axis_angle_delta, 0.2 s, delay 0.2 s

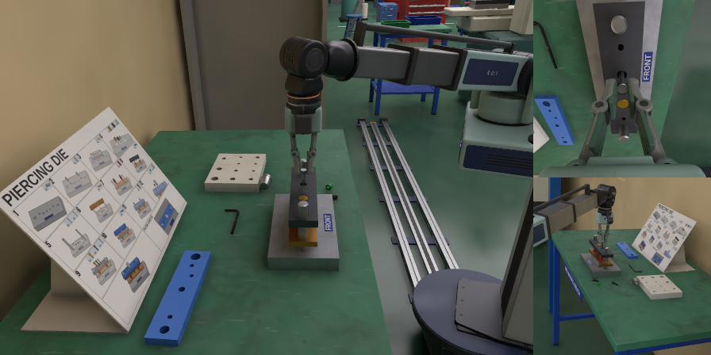R 455 592 158, 0 0 -100, -94 -34 0, 13. Base. Camera 175 1352 556, 39 -80 -46, -91 -42 -4

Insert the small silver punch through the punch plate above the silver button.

position: 0.0 0.0 -1.1; gripper: 0.8
